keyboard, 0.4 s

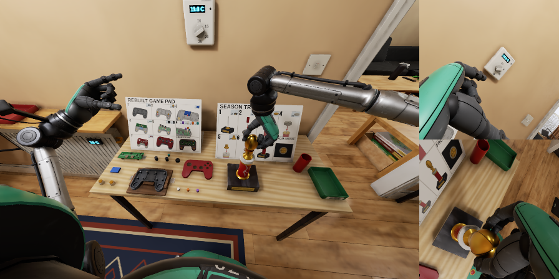R 153 358 355, -38 92 4, 91 38 -16, 42, tips 16 17 125, 24 74 126, 7 74 126, -10 40 66, -22 39 60. L -266 177 385, 98 -8 20, 22 37 -90, 72, tips 15 12 123, 15 -105 124, 6 -43 75, -10 -40 66, -22 -39 60. Base. Camera 628, -1 70 72, 100 1 0

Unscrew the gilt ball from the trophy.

R> w2 i1 q50 j1 x16 thumb 1 6 -3 index 0 2 -2 middle -1 2 -2 ring 0 1 -2 little 1 1 -2
